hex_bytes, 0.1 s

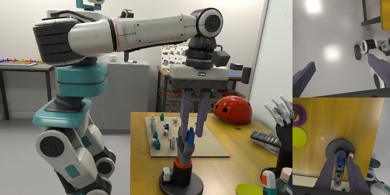R 126 232 484, 0 100 0, -100 0 -7, 28. L -119 157 1349, 0 100 0, 5 0 -100, 128. Base. Camera 432, 1 29 96, 100 -5 0

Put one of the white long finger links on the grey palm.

7B7801783800800800C84800800800800800800000800800800
